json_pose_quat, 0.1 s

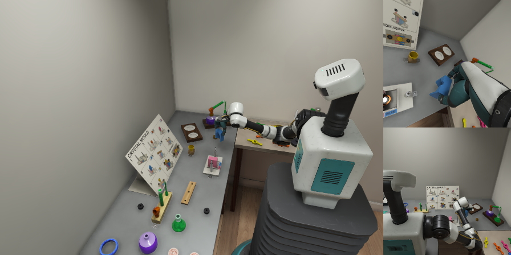R 430 -427 172, 0 0 -100, 76 -64 0, 31, tips 15 15 124, 15 77 126, 6 45 63, -10 42 56, -22 41 51. Base. Camera 287 700 974, 23 -79 -56, -97 -26 -3
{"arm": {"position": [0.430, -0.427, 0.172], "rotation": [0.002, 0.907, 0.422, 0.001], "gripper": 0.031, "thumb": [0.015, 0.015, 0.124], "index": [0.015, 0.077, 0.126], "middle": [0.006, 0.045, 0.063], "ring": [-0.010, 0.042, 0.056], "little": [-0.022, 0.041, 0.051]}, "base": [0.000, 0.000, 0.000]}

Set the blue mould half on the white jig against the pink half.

{"arm": {"position": [0.436, -0.379, 0.186], "rotation": [0.001, 0.842, 0.540, 0.001], "gripper": 0.016, "thumb": [0.016, 0.031, 0.122], "index": [0.016, 0.062, 0.124], "ring": [-0.010, 0.044, 0.055], "little": [-0.022, 0.042, 0.051]}}
